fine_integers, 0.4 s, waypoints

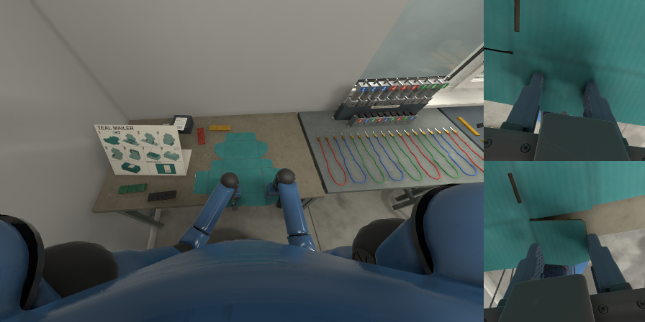R 377 -192 39, 1 6 -100, -3 -100 -6, 54. L 386 25 15, 0 0 -100, -3 -100 0, 50. Base. Camera 95 -6 858, 53 -4 -85, -7 -100 0
37704,-19218,3855,-30856,514,-73,5368,38634,2542,1466,-31410,463,-36,4955,0,0,0

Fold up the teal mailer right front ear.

37851,-19908,3402,-29997,525,-67,5008,38662,2614,376,-31436,483,17,4957,28,-9,-6
